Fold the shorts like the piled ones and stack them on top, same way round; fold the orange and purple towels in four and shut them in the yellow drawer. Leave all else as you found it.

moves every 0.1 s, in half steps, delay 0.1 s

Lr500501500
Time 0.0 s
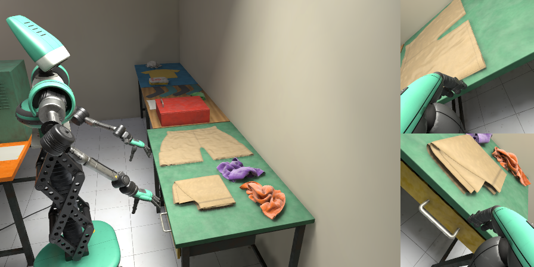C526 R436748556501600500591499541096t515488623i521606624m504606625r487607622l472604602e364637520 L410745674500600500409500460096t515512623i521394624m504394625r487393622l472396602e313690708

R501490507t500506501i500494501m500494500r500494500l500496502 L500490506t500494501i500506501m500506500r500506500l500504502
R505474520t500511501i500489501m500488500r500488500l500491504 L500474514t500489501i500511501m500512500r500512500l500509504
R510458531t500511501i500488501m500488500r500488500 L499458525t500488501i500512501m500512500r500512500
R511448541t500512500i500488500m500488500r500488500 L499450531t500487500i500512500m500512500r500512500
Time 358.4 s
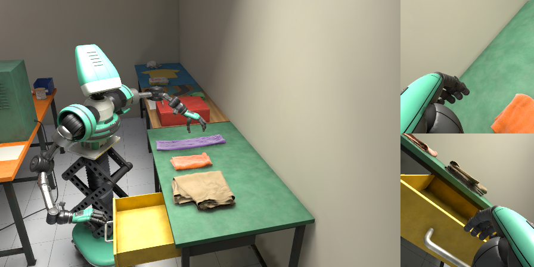C526 R374770560553583515580445523065t515507624i521586626m504587625r487587621l472589609e289719611 L497708698519598498402519510076t515499625i521408626m504408626r488408622l473408608e426675779

R523412519497494508500l500501500 L496502534500494503500
R526418522498494507500e479474492 L495502532500494503500
R532428525500490506500e489482483 L495500530501494504500
R536438529498484504500 L495500527500494503500
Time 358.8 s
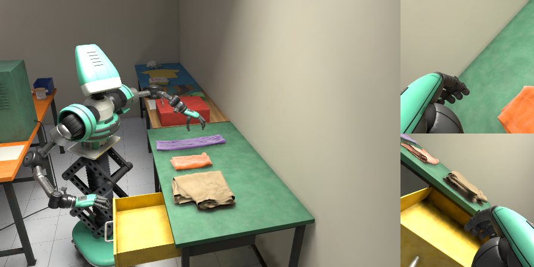C526 R380752565547587516582450528066t515506624i521587626m504587625r487588621l473589609e284713609 L495708705516599498402516506076t515499625i521408626m504408626r488408622l473408608e422673782

R543444534498482504500 L495504527500494503500
R548446540500482503500 L496504525500494503500
R555448547499480501500 L498504527500494503500
R562450551499480501500 L496506525500496503500
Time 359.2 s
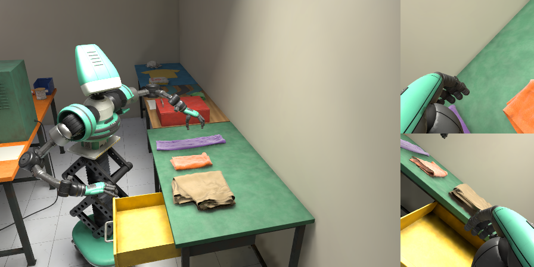C526 R390741573542588521579453540066t515506624i521587626m504587625r487588621l473589609e285711599 L495709711515599499401515501076t515499625i521408626m504408626r488408622l473408608e418672785

R566454556499482501500 L496506525500496503500
R568458557498482504500 L496506525500496503500
R569462559498482504500 L496506525500494503500
R570466560499480501500e556496425 L496506523500494503500
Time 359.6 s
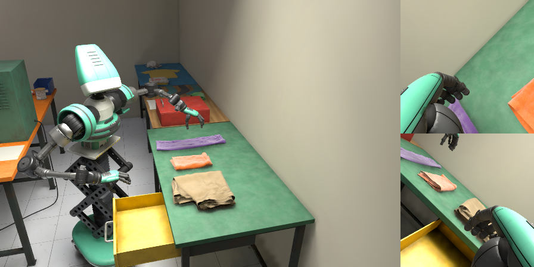C526 R404732586536590525574456551066t515506624i521587626m504587625r487588621l473589609e293709584 L494710716513599499401513498076t515499625i521408626m504408626r488408622l473408608e415671788

R570474560499480501500e565494428 L496508523500496503500
R569480559499482501500e572486427 L496508523500496503500
R566486559497482500500e574478430 L496508523500494503500
R563492559494482500500e577478439 L495510524
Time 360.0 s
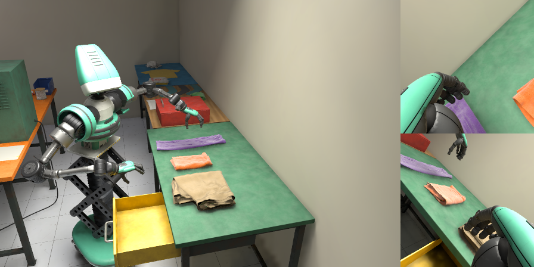C526 R419727599531591528566458563066t515506624i521587626m504587625r487588621l473589609e308705568 L493712721511599499401510494076t515499625i521408626m504408626r488408622l473408608e412670790

R562492560492484497500e582482450 L498510524501496501500
R560494561490484495500e587498467 L496512525500496503500
R563494564490484495500e595522487 L495514524500496503500
R564492566490482495500e600538507 L496512523500496503500
